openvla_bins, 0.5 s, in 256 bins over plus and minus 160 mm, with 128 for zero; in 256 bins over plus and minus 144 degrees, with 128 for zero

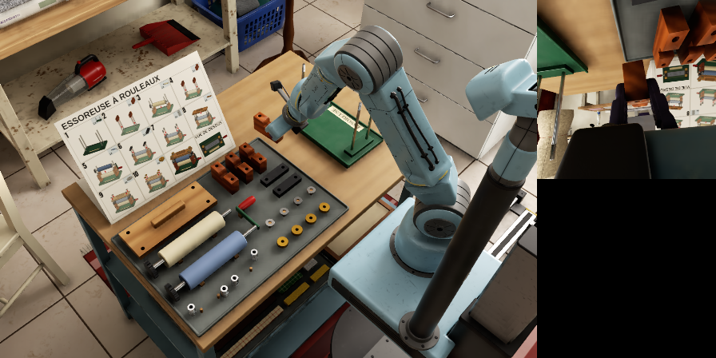R 34 -139 1448, -35 29 89, -68 58 -45, 25. Base. Camera 1168, 0 -62 -78

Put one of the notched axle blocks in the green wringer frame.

143 81 112 127 123 117 0 128 128 128
